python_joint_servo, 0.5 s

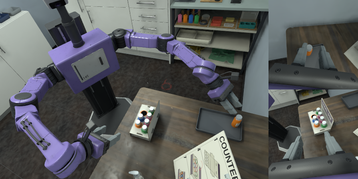R joints 114 24 60 46 30 -120 127, 590 -128 207, -31 70 -64, 91 41 0, 60. L joints 86 39 106 59 36 66 16, 794 353 132, 76 13 -64, 17 -99 0, 34. Torso joints 553. Base. Camera 943 -143 777, -61 28 -74, 57 81 -17
right.servo_j([1.991, 0.425, 1.040, 0.804, 0.520, -2.091, 2.211])
right.gripper.move(0.060)
left.servo_j([1.509, 0.676, 1.844, 1.025, 0.635, 1.148, 0.285])
left.gripper.move(0.034)
torso.move(0.553)
base.move(0.000, 0.000, 0.000)

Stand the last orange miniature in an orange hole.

right.servo_j([1.989, 0.424, 1.041, 0.801, 0.523, -2.094, 2.212])
left.servo_j([1.507, 0.568, 1.868, 0.792, 0.707, 1.042, 0.181])
